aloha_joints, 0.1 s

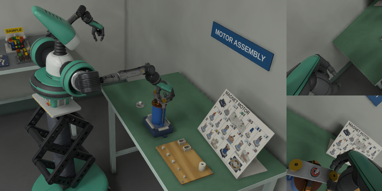R joints 47 126 -42 119 92 -52 42, 378 -521 235, 0 0 -100, 87 -50 0, 28, tips 15 25 124, 24 68 125, 6 68 125, -10 40 66, -21 40 59. L joints 83 58 -35 123 -94 101 -146, 410 183 338, -1 0 -100, -91 42 1, 8, tips 15 -31 124, 15 -63 126, 7 -44 74, -10 -40 66, -22 -39 59. Torso joints 261. Base. Camera -631 -1512 1161, 55 64 -54, 77 -64 3
[1.453, 1.015, -0.617, 2.149, -1.642, 1.759, -2.556, 0.08, 0.015, -0.031, 0.124, 0.015, -0.063, 0.126, 0.007, -0.044, 0.074, -0.010, -0.040, 0.066, -0.022, -0.039, 0.059, 0.820, 2.208, -0.731, 2.070, 1.605, -0.905, 0.734, 0.29, 0.015, 0.025, 0.124, 0.024, 0.068, 0.125, 0.006, 0.068, 0.125, -0.010, 0.040, 0.066, -0.021, 0.040, 0.059, 0.261, 0.000, 0.000, 0.000]

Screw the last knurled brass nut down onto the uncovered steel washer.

[1.459, 1.011, -0.618, 2.146, -1.642, 1.764, -2.555, 0.08, 0.015, -0.031, 0.124, 0.015, -0.062, 0.125, 0.007, -0.044, 0.074, -0.010, -0.040, 0.066, -0.021, -0.039, 0.059, 1.022, 2.120, -0.870, 1.960, 1.862, -0.903, 0.087, 0.29, 0.014, 0.025, 0.124, 0.024, 0.068, 0.125, 0.006, 0.068, 0.125, -0.010, 0.040, 0.065, -0.021, 0.039, 0.060, 0.260, 0.000, 0.000, -0.001]
